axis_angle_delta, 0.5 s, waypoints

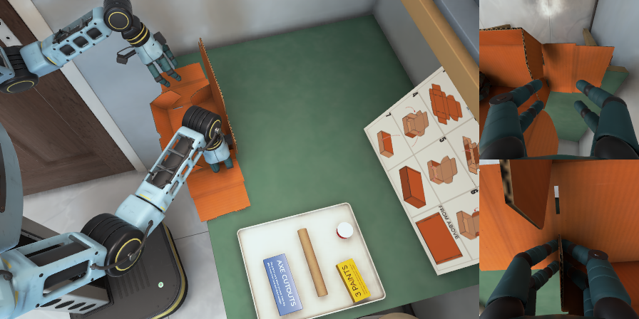R 501 12 20, 13 2 -99, 14 99 4, 0, tips 18 -5 130, 19 7 130, -19 8 130, -19 -5 129. L 463 293 101, 31 -20 -93, 16 97 -16, 48, tips 18 32 131, 19 -32 131, -19 -32 131, -19 32 132. Base. Camera 411 -405 901, 14 41 -90, 92 -40 -4

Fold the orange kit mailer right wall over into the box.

right position: 0.0 -0.1 -0.8; rotation: -0.35 0.79 -0.50 0.4; thumb: 0.0 2.0 -1.1; index: 0.0 -2.9 -1.8; middle: 0.0 -2.7 -1.7; ring: 0.0 2.6 -1.7
left position: 1.8 -5.6 0.6; rotation: 0.40 0.91 0.06 20.6; gripper: 4.9; thumb: 0.0 0.0 0.0; index: 0.0 -0.1 0.0; middle: 0.0 -0.1 0.0; ring: 0.0 0.1 0.0
base: 0.0 0.0 0.0
